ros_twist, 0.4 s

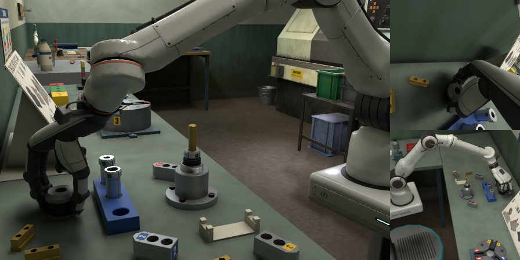R 761 -211 28, -1 -1 -100, 50 -86 0, 52, tips 21 29 176, 34 102 178, 9 103 178, -14 57 94, -30 55 84. Camera 918 501 364, -52 -81 -27, -84 54 1

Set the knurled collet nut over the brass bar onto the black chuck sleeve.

twist: {linear: {x: 0.000, y: 0.001, z: 0.009}, angular: {x: 0.00, y: 0.00, z: 0.00}}
gripper: {position: 0.034}
thumb: {thumb_x: 0.003, thumb_y: 0.057, thumb_z: -0.018}
index: {index_x: -0.003, index_y: -0.032, index_z: -0.008}
middle: {middle_x: -0.003, middle_y: -0.030, middle_z: -0.008}
ring: {ring_x: 0.000, ring_y: 0.000, ring_z: -0.014}
little: {little_x: 0.003, little_y: 0.001, little_z: -0.013}
